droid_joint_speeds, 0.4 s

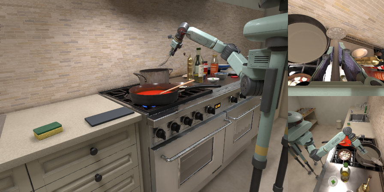R joints 40 112 -64 77 -109 89 15, 910 -13 1187, 71 -11 -69, 22 -90 37, 13. Torso joints 605. Base. Camera -186 856 1224, 85 -45 -27, -49 -87 -6

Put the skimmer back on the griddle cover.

[0.15, -0.09, 0.01, 0.19, -0.15, -0.08, 0.39, 1.00, 0.000, 0.000, 0.000, 0.000]
